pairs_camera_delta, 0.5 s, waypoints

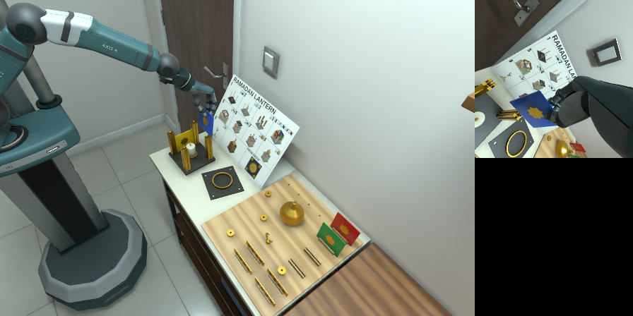R -113 -168 1081, 14 84 52, 79 -41 46, 0, tips 15 39 123, 24 53 125, 6 53 125. Base. Camera 943, 3 -68 -73

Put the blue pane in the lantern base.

position x=+0 y=+1 z=-1 rotation rx=+0.1 ry=+0.0 rz=+0.0 grip=+1 thumb thumb_x=+1 thumb_y=+8 thumb_z=-2 index index_x=-1 index_y=-3 index_z=-1 middle middle_x=+0 middle_y=-3 middle_z=-1 | base forward=-47 left=+0 turn_left=+0.2
